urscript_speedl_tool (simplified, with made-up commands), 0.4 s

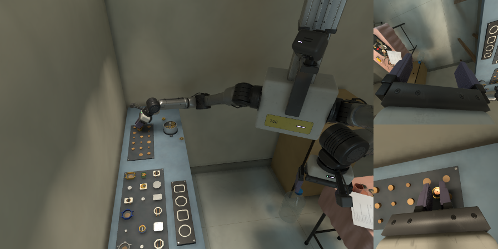R -321 863 1157, -62 78 -8, -13 0 99, 18. L 359 528 394, 0 100 0, -93 0 36, 94. Camera 914, -1 60 80, 100 1 0

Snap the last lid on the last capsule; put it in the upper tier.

right: speedl(in_tool([-0.076, -0.064, -0.125, 0.05, -0.35, -0.07]), a=5)
right: rq_move(205)
left: speedl(in_tool([0.000, 0.000, 0.000, 0.00, 0.00, 0.00]), a=5)
left: rq_move(0)
